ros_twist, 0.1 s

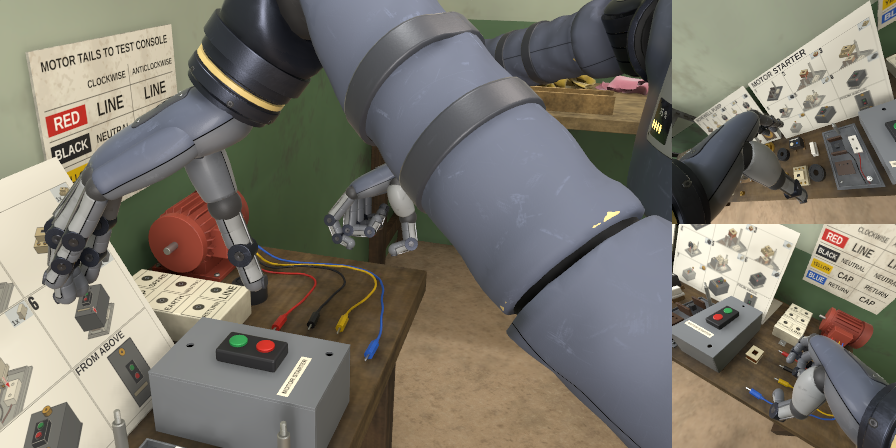R 428 -103 909, 7 33 -94, 99 -17 1, 28, tips 16 17 110, 16 75 107, 6 44 75, -10 40 66, -21 39 60. L 578 261 1067, 0 0 -100, -100 0 0, 96, tips 15 12 123, 21 -106 124, 4 -106 125, -13 -107 122, -28 -104 102. Base. Camera 451 658 1275, 3 -92 -39, -100 -3 1

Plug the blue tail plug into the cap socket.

right_twist: {linear: {x: -0.025, y: 0.074, z: -0.174}, angular: {x: 0.30, y: -0.05, z: -0.20}}
right_gripper: {position: 0.031}
right_thumb: {thumb_x: 0.005, thumb_y: 0.051, thumb_z: -0.035}
right_index: {index_x: 0.000, index_y: 0.000, index_z: 0.000}
right_middle: {middle_x: 0.000, middle_y: 0.000, middle_z: 0.000}
right_ring: {ring_x: 0.000, ring_y: 0.000, ring_z: 0.000}
right_little: {little_x: 0.000, little_y: 0.000, little_z: 0.000}
left_twist: {linear: {x: 0.000, y: 0.000, z: 0.000}, angular: {x: 0.00, y: 0.00, z: 0.00}}
left_gripper: {position: 0.096}
left_thumb: {thumb_x: 0.000, thumb_y: 0.000, thumb_z: 0.000}
left_index: {index_x: 0.000, index_y: 0.000, index_z: 0.000}
left_middle: {middle_x: 0.000, middle_y: 0.000, middle_z: 0.000}
left_ring: {ring_x: 0.000, ring_y: 0.000, ring_z: 0.000}
left_little: {little_x: 0.000, little_y: 0.000, little_z: 0.000}
cmd_vel: {linear: {x: 0.000, y: 0.000}, angular: {z: 0.00}}
